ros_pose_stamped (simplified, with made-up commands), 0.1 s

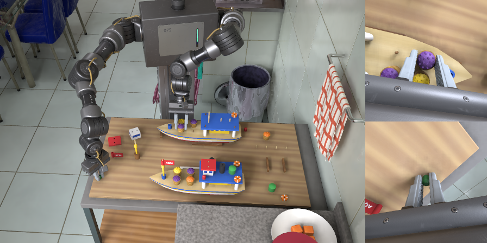R 635 -435 26, 0 0 -100, 66 -75 0, 13. L 462 -57 91, 38 -9 -92, -22 -97 0, 32. Base. Camera 1683 -233 1328, -71 11 -70, 16 99 -1
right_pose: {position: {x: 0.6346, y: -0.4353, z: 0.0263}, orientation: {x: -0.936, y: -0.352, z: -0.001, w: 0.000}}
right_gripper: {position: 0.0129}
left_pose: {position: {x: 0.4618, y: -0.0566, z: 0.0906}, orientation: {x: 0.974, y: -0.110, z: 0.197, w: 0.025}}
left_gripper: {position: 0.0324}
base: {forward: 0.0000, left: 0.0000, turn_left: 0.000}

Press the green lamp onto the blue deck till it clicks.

right_pose: {position: {x: 0.6349, y: -0.4355, z: 0.0263}, orientation: {x: -0.936, y: -0.352, z: -0.002, w: 0.000}}
right_gripper: {position: 0.0000}
left_pose: {position: {x: 0.4620, y: -0.0568, z: 0.0844}, orientation: {x: 0.974, y: -0.110, z: 0.197, w: 0.024}}
left_gripper: {position: 0.0224}
